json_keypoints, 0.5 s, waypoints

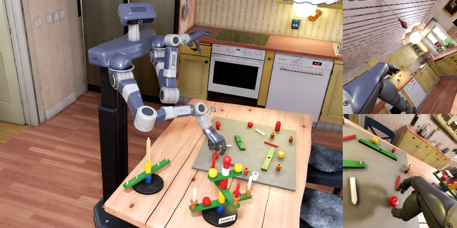R 588 -126 66, 2 8 -100, 97 -26 0, 48, tips 15 15 124, 24 78 126, 6 78 125, -10 40 66, -21 39 59. L 338 300 479, 38 66 -64, -33 -55 -77, 96, tips 15 12 123, 21 -106 124, 4 -106 125, -13 -107 122, -28 -104 102. Base. Camera 984 -1628 1063, -35 81 -46, 91 42 4
{"right": {"points": [585.6, -135.8, 185.1, 555.0, -117.4, 65.6, 620.5, -135.0, 65.4], "thumb": [14.6, 15.1, 124.3], "index": [23.7, 77.8, 125.6], "middle": [6.5, 78.0, 125.3], "ring": [-9.9, 40.0, 66.1], "little": [-21.4, 38.9, 59.5]}, "left": {"points": [292.0, 219.9, 556.1, 319.1, 267.5, 434.6, 356.8, 331.8, 523.5], "thumb": [15.1, 12.0, 123.1], "index": [21.1, -105.7, 124.2], "middle": [4.0, -106.2, 125.3], "ring": [-12.5, -106.9, 121.5], "little": [-28.1, -104.4, 102.2]}, "base": [0.0, 0.0, 0.000]}

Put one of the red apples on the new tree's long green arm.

{"right": {"points": [586.2, -135.3, 154.5, 555.8, -117.0, 34.9, 621.1, -134.5, 34.8], "thumb": [14.7, 15.1, 124.3], "ring": [-9.9, 40.0, 65.6], "little": [-20.7, 39.0, 59.0]}, "left": {"points": [292.2, 219.0, 556.4, 319.2, 266.6, 434.8, 356.9, 330.8, 523.7]}}
